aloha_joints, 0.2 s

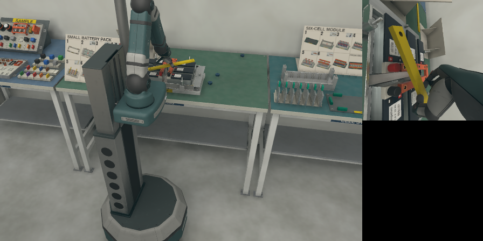R joints -88 16 136 -19 -47, 89 477 1000, 45 29 -84, -56 83 -2, 10, tips 18 30 106, 18 64 108, 6 45 63. Torso joints 683. Base. Camera 579 -1170 1947, -20 75 -63, 97 25 -1
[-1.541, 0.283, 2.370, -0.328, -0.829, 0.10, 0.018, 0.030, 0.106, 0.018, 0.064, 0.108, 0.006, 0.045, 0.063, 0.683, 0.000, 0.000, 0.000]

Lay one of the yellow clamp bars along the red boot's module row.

[-1.542, 0.281, 2.371, -0.328, -0.828, 0.00, 0.018, 0.037, 0.103, 0.019, 0.058, 0.105, 0.006, 0.045, 0.063, 0.683, 0.000, 0.000, 0.096]
